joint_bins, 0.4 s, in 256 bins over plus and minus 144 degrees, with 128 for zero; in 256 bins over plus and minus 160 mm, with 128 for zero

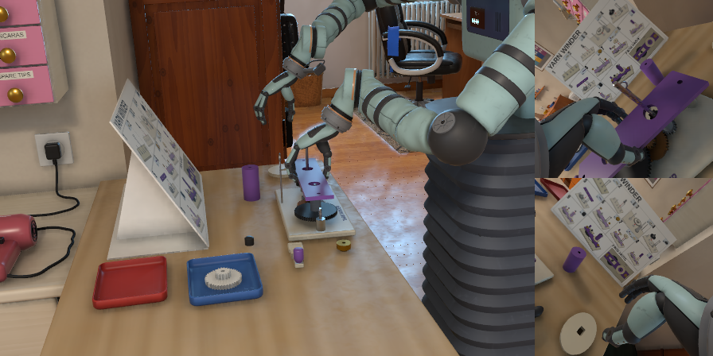R joints 49 75 -65 116 55 -63 85, 472 -286 144, 0 0 -100, 100 3 0, 52, tips 12 7 104, 20 72 105, 5 72 105. L joints 44 17 -59 100 43 -108 105, 439 -9 90, 0 0 -100, -100 3 0, 48, tips 13 -10 105, 21 -70 105, 6 -71 105. Torso joints 311. Base. Camera 646 1211 529, -9 -94 -34, -99 11 -6

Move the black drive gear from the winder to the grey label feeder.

131 125 128 131 130 121 133 165 128 128 128 128 128 128 128 128 128 130 126 135 134 137 114 131 105 128 128 128 128 128 128 128 128 128 127 128 128 128
